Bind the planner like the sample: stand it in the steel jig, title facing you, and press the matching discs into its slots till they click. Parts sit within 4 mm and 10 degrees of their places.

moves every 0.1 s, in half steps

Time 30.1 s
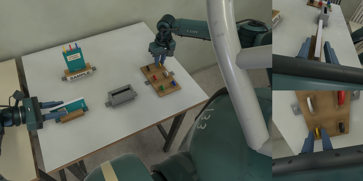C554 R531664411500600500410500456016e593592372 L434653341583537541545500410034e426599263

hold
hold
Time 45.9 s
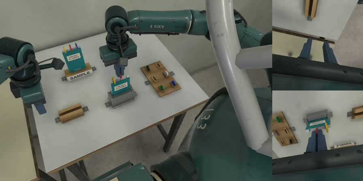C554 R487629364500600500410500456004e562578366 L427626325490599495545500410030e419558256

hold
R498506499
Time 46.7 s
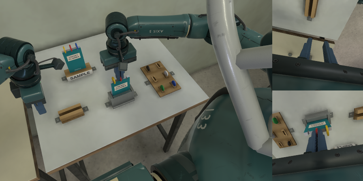C554 R487634364500600500410500456004e562580366 L427626325490599495545500410030e419558256

R500520500
R500522500
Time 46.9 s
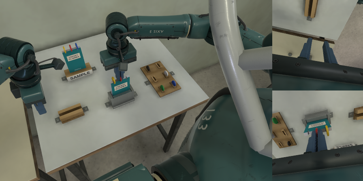C554 R487634364499600500410500456004e562580366 L427626325490599495545500410030e419558256

hold
R500512500
R500504500 L499502502
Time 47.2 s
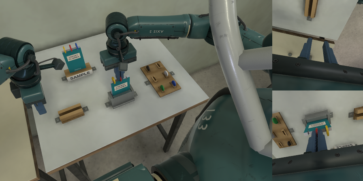C554 R487634364500600500410500456004e562580366 L427626325490599495545500410030e419558256

R500496500
R502490501
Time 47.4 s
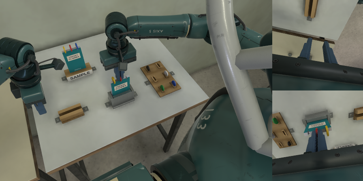C554 R487634364500600500410500456004e562580366 L427626325490599495545500410030e419558256

R502490501
hold
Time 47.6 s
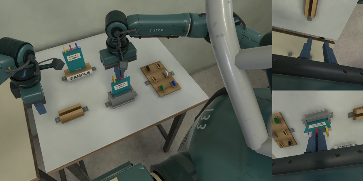C554 R487633364500600500410500456004e562580366 L427626325490599495545500410030e419558256

hold
hold
R499504502
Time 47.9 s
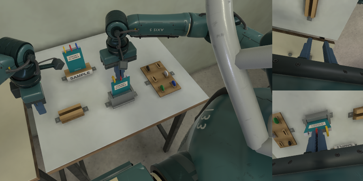C554 R487633364500600500410500456004e562580366 L427626325490599495545500410030e419558256

R499508502500500500512
R500508500
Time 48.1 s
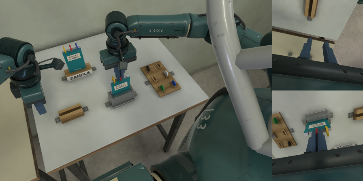C554 R487634364500600499410500456008e562580366 L427626325490599495545500410030e419558256

hold
hold
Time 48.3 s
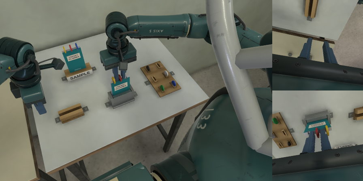C554 R487634364500600500410500456016e562580366 L427626325490599495545500410030e419558256

hold
hold
